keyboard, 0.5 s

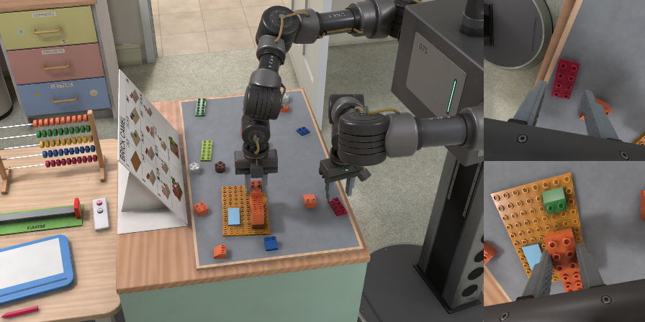R 15 1143 1206, 0 100 0, 100 0 4, 31. L 243 1171 1211, 0 100 0, -95 0 -32, 48. Base. Camera 2035, -1 65 76, 100 2 0

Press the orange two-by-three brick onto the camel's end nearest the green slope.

R> r4 x30 L> f32 s1
